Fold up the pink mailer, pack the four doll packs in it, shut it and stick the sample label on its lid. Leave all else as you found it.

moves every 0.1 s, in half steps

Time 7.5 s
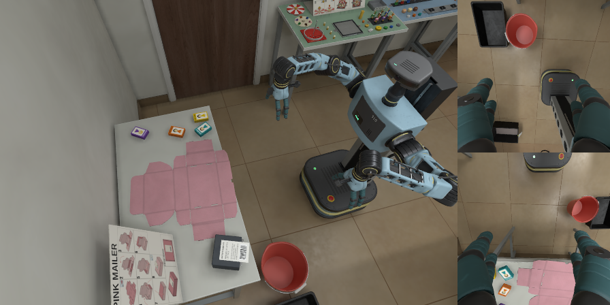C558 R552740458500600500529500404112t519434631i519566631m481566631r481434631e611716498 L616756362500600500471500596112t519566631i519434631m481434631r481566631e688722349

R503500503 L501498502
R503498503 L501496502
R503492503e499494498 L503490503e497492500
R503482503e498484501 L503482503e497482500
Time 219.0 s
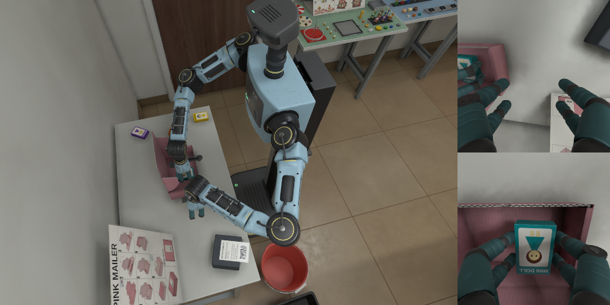C558 R448787396500600500526500403047t519470631i519533631m481531631r481468631e459711470 L463762349482598510525515404069t519543631i519457631m481457631r481542631e539698306

R501568502
R503560503
R503544503
R503530503
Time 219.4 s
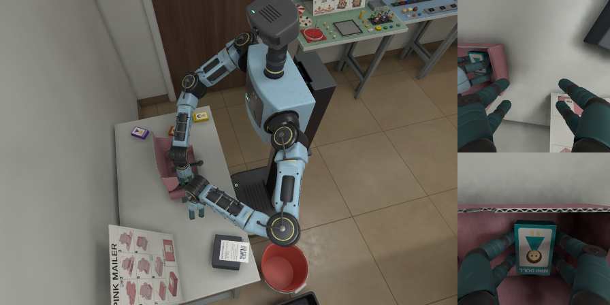C558 R448796396500600500526500403047t519470631i519533631m481531631r481468631e462716467 L463762349482598510525515404069t519543631i519457631m481457631r481542631e539698306

R501524502
R501518502
hold
hold
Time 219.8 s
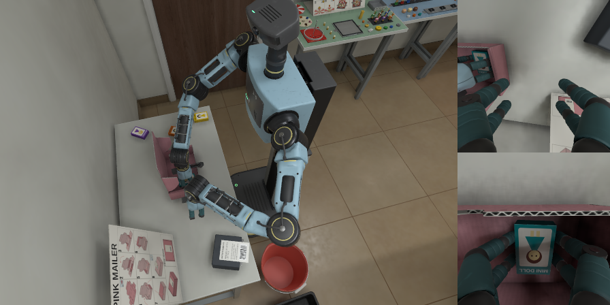C558 R448800396500600500526500403047t519470631i519533631m481531631r481468631e463718466 L463762349482598510525515404069t519543631i519457631m481457631r481542631e539698306

hold
hold
hold
R501498504
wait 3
Rt500506499i500491498m500490498r500509498
Rt500502500i500497500m500497500r500503500
Rt500499500i500501500m500501500r500499500
Rt500497500i500503500m500503500r500497500
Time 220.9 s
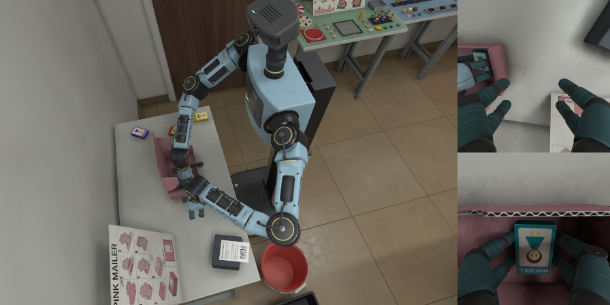C558 R448800396500600500526500403049t519469631i519534631m481532631r481468631e463717466 L463762349482598510525515404069t519543631i519457631m481457631r481542631e539698306

Rt500495500i500505500m500505500r500495500
Rt500492500i500506500m500506500r500493500
Rt500494500i500503500m500504500r500496500
Rt500497500i500501500
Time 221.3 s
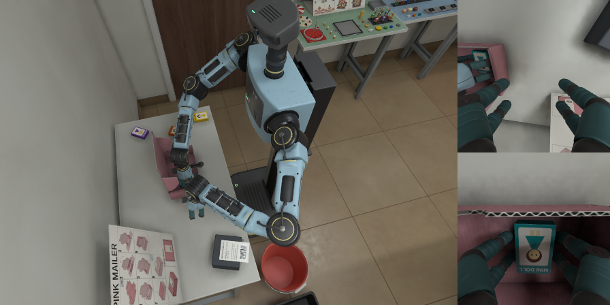C558 R448800396500600500526500403061t519462631i519539631m481538631r481462631e463717466 L463762349482598510525515404069t519543631i519457631m481457631r481542631e539698306

Ri500499500
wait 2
R503484503e493488501
R503466503t500496500i500504500m500505500r500495500
R505436503
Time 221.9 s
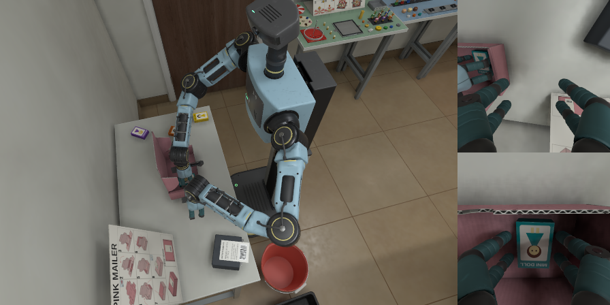C558 R448796396500600500526500403064t519460631i519540631m481540631r481460631e462716467 L463762349482598510525515404069t519543631i519457631m481457631r481542631e539698306

R514412507t500496500
R530404517
R544410531502502499500
R545434559e476474565
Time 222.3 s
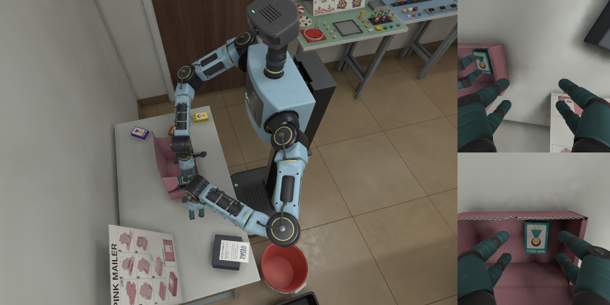C558 R453780399499600500525500403069t519457631i519542631m481543631r481457631e457710474 L463763349482598510525515404069t519543631i519457631m481457631r481542631e539698306

R533456585e479478583
R519480607e486484601
R512492613500502497500e495488606
R506498615
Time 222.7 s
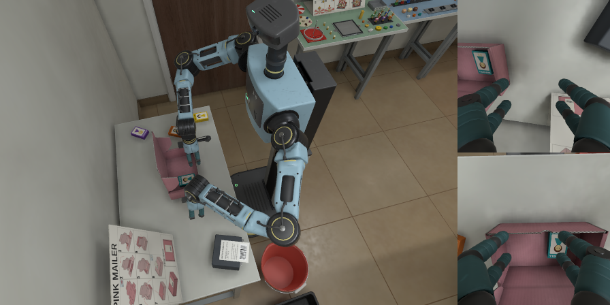C558 R457776418500600499524499403069t519457631i519542631m481543631r481457631e454707491 L463762349482598510525515404069t519543631i519457631m481457631r481542631e539698306

R506500615502502499500
R506500615502502499500
R506500615
R503500615502502499500
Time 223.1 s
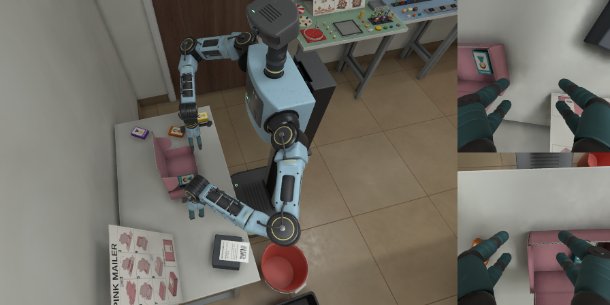C558 R457776438500600499523499403069t519457631i519542631m481543631r481457631e458704511 L463762349482598510525515404069t519543631i519457631m481457631r481542631e539698306

R503500615
R504500617
R506500615502502499500
R505500614
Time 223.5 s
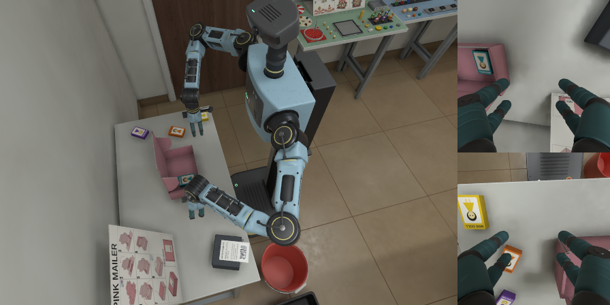C558 R458776459500600499522499403069t519457631i519542631m481543631r481457631e468700530 L463762349482598510525515404069t519543631i519457631m481457631r481542631e539698306

R505500614
R505500614
R505502614501502502500
R505504611
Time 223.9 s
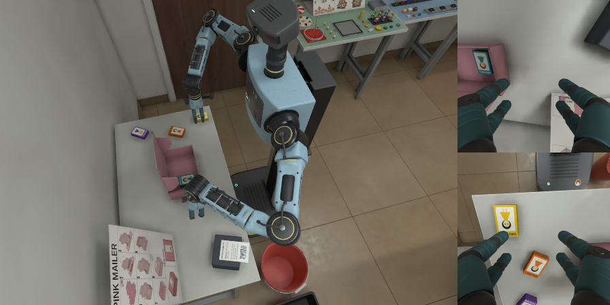C558 R459776480500600499522499402069t519457631i519542631m481543631r481457631e482693545 L463762349482598510525515404069t519543631i519457631m481457631r481542631e539698306

R504512607
R503540584502502499500
R504564557
R503556529
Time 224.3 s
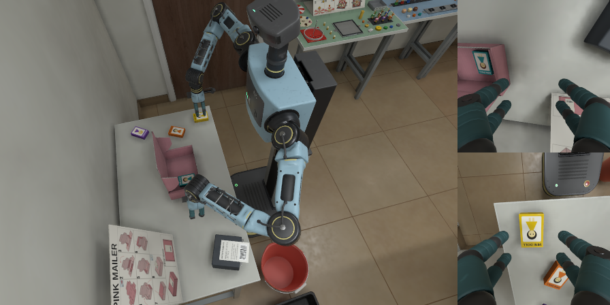C558 R459784494500600500521499402069t519457631i519542631m481543631r481457631e493689550 L463762350482598510525515404069t519543631i519457631m481457631r481542631e539698306

hold
hold
hold
hold
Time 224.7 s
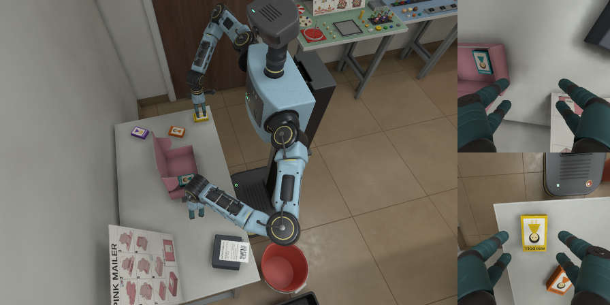C558 R459786494500600500521500402069t519457631i519542631m481543631r481457631e492690550 L463762349482598510525515404069t519543631i519457631m481457631r481542631e539698306

hold
R500500500
R499500498
hold
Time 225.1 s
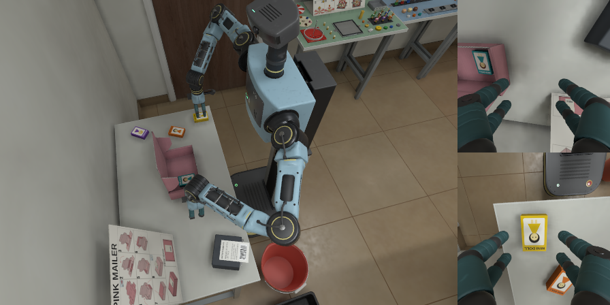C558 R459786494500600500521500402069t519457631i519542631m481543631r481457631e492690550 L463762349482598510525515404069t519543631i519457631m481457631r481542631e539698306

hold
hold
R500518500
R499538498500498500500
R499556498
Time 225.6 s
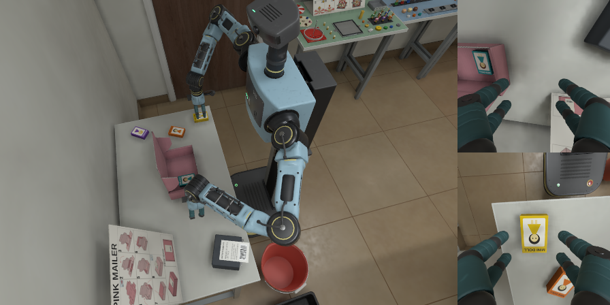C558 R459788494500600500521500402069t519457631i519542631m481543631r481457631e490691549 L463762349482598510525515404069t519543631i519457631m481457631r481542631e539698306

R502562499e472524482
R502556499e472518482
R503544500e479518484
R501526502
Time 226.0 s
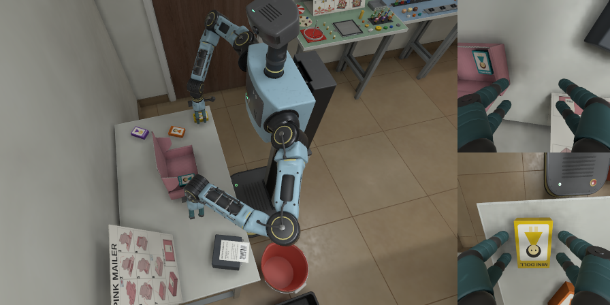C558 R458799494500600500521500402069t519457631i519542631m481543631r481457631e486695546 L463762349482598510525515404069t519543631i519457631m481457631r481542631e539698306

R503512500
hold
Rt500505500i500495500m500495500r500504500
hold
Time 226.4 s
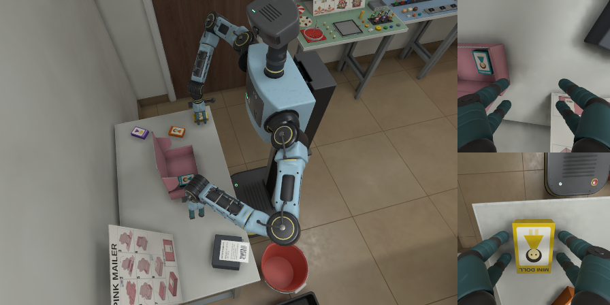C558 R458801494500600500521500402068t519458631i519542631m481542631r481457631e485696546 L463762349482598510525515404069t519543631i519457631m481457631r481542631e539698306

Rt500505500i500495500r500504500
Rt500505500i500495500m500495500r500505500
Rt500505500i500495500m500495500
Rt500505500i500495500m500495500r500505500
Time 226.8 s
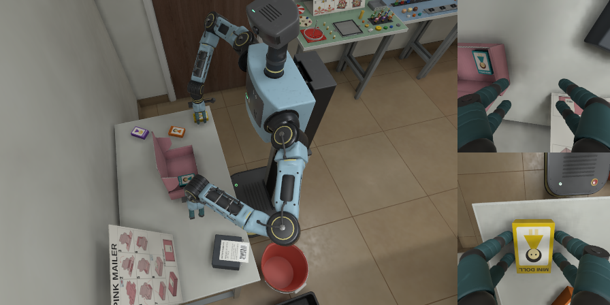C558 R458801494500600500521500402057t519464631i519536631m481537631r481462631e485696546 L463762349482598510525515404069t519543631i519457631m481457631r481542631e539698306

Rt500505500i500495500m500495500r500505500
Rt500505500i500495500m500495500r500505500
Rt499500500i500499500m500495500r500505500
Rt500499500m500500499r500505500
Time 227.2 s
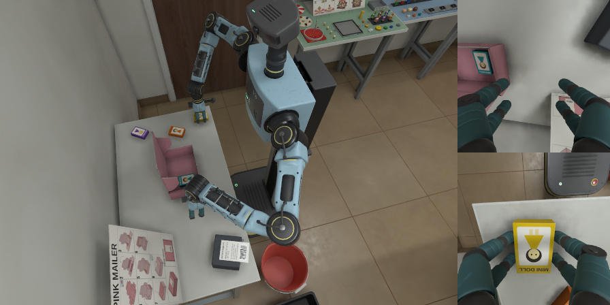C558 R458801494500600500521500402049t519468631i519533631m481532631r481467631e485696546 L463762349482598510525515404069t519543631i519457631m481457631r481542631e539698306

Rt500504499i500495499m500495499r500505499
Rt500508498i500489498m500490498r500509498
Rt500509498i500486497m500486497r500512497
Rt500508499m500487498
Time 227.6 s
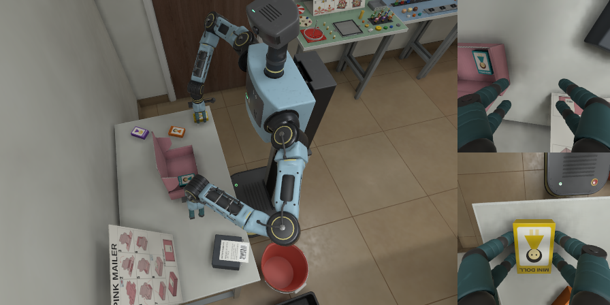C558 R458801494500600500521500402047t519469630i519532631m481532631r481469631e485696546 L463762349482598510525515404069t519543631i519457631m481457631r481542631e539698306

Ri500487498
hold
hold
R502458499
R499420490
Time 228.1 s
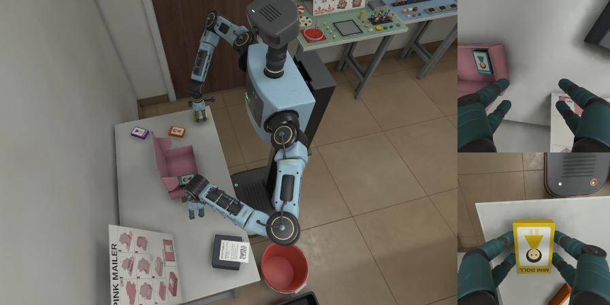C558 R458797494500600500521500402047t519469631i519532631m481531631r481469631e486695546 L463762349482598510525515404069t519543631i519457631m481457631r481542631e539698306

R493406467
R487418438
R479438413500498500500
R473456397
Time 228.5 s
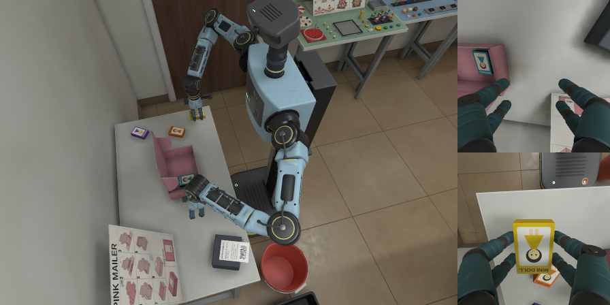C558 R455783482500600500522500402047t519469631i519532631m481531631r481469631e484693546 L463762350482598510525515404069t519543631i519457631m481457631r481542631e539698306

R471466391500496500500e421522438
R472470390e420520427
R474470391
R476470392498498501500
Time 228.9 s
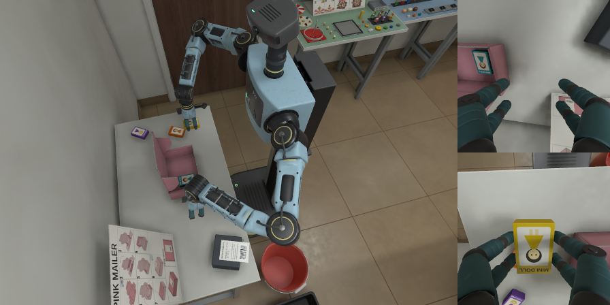C558 R450778462500600500523500403047t519469631i519532631m481531631r481469631e470697534 L463762349482598510525515404069t519543631i519457631m481457631r481542631e539698306

R479474389
R485480387498498501500
R495486386500496500500
R502492385e456514396
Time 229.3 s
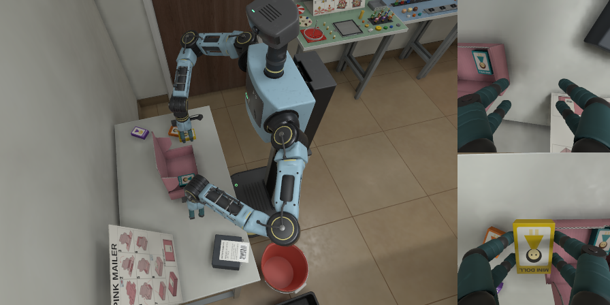C558 R447775441500600501525501403047t519469631i519532631m481531631r481469631e459701517 L463762349482598510525515404069t519543631i519457631m481457631r481542631e539698306

R505500385
R505508388
R495524395
R481534406
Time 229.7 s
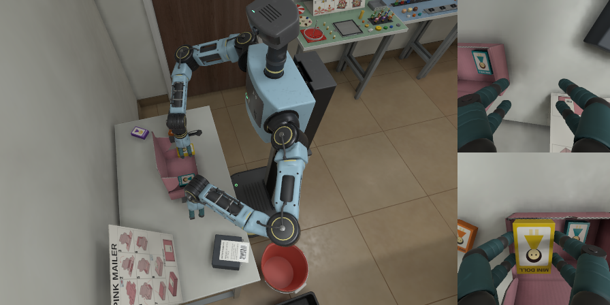C558 R446777421501600501525501403047t519469631i519532631m481531631r481469631e454704497 L463762349482598510525515404069t519543631i519457631m481457631r481542631e539698306

R482528439
R491514474
hold
hold
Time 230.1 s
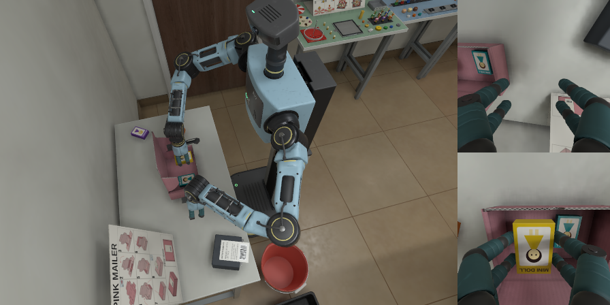C558 R444780415500600501526500403047t519469631i519532631m481531631r481469631e454707489 L463762349482598510525515404069t519543631i519457631m481457631r481542631e539698306

hold
R501500502498500501500
hold
R498504501
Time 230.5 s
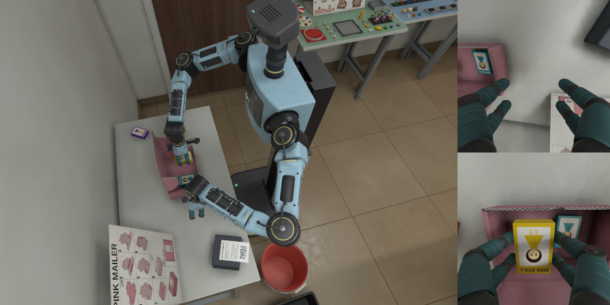C558 R444780415500600500526500403047t519469631i519532631m481531631r481469631e454707489 L463763349482598510525515404069t519543631i519457631m481457631r481542631e539698306

R491514502
R490530501
R493548501
R498562501
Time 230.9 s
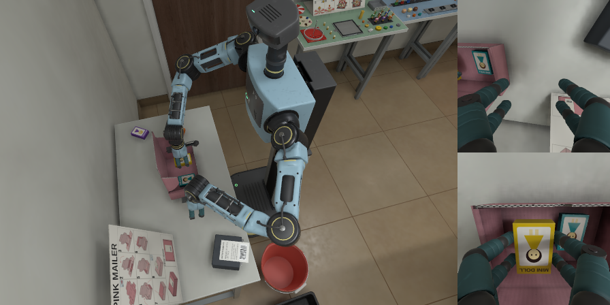C558 R443787415500600500525500403047t519469631i519532631m481531631r481469631e455709488 L463762349482598510525515404069t519543631i519457631m481457631r481542631e539698306

R500568500
R501560502
R503544503e507514486
R503530503
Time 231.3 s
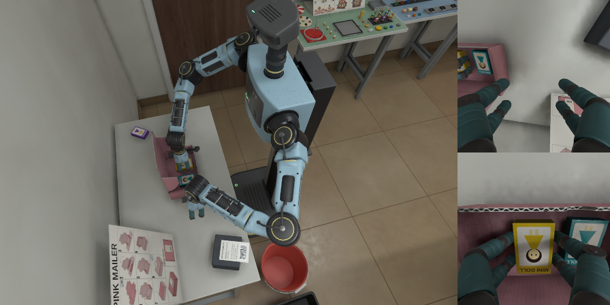C558 R443797415500600500526500403047t519469631i519532631m481531631r481469631e457714485 L463762349482598510525515404069t519543631i519457631m481457631r481542631e539698306

R501524504
R501518502
R501510502
hold
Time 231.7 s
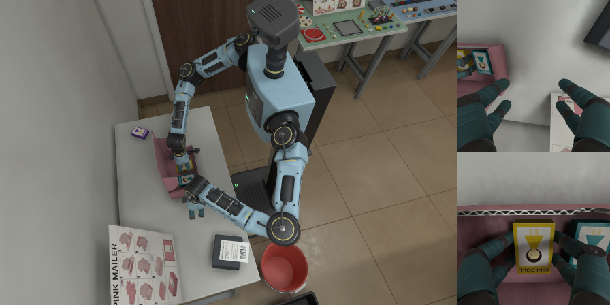C558 R443800415500600500526500403047t519469631i519532631m481531631r481469631e458715484 L463762349482598510525515404069t519543631i519457631m481457631r481542631e539698306

hold
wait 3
R501498504
hold
hold
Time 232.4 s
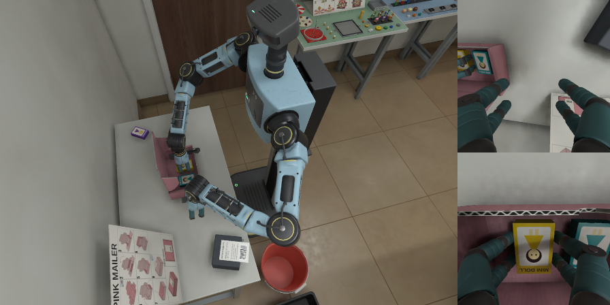C558 R443800415500600500526500403047t519469631i519532631m481531631r481469631e458715484 L463762349482598510525515404069t519543631i519457631m481457631r481542631e539698306

R503500503
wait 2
Rt500506499i500491498m500491498r500509499
Rt500502500i500497500m500497500r500503500
Rt500499500i500501500m500501500r500499500
Rt500497500i500503500m500503500r500497500
Rt500495500i500505500m500505500r500495500
